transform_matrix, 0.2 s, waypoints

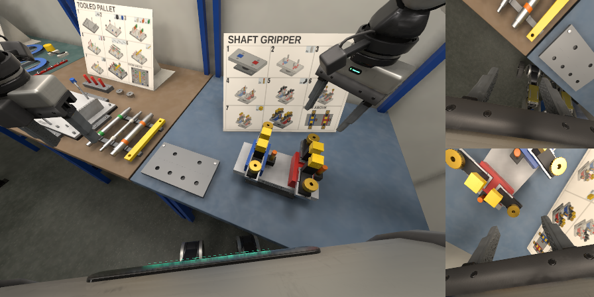R 344 -259 203, 4 -2 -100, 86 50 3, 70. L 344 284 187, 0 0 -100, 2 -100 0, 70. Base. Head -6 54. Camera 112 -8 431, 58 -6 -81, -10 -100 0
right matrix: -0.503 0.863 0.042 0.344 0.863 0.504 -0.018 -0.259 -0.037 0.027 -0.999 0.203; gripper: 0.070
left matrix: 1.000 0.018 0.001 0.344 0.018 -1.000 -0.002 0.284 0.001 0.002 -1.000 0.187; gripper: 0.070
base: 0.000 0.000 0.000
head: -0.100 0.949

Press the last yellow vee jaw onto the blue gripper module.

right matrix: -0.417 0.909 0.009 0.345 0.909 0.417 -0.003 -0.282 -0.007 0.007 -1.000 0.191
left matrix: 1.000 0.018 0.002 0.345 0.018 -1.000 -0.001 0.284 0.002 0.001 -1.000 0.186
head: -0.100 0.946
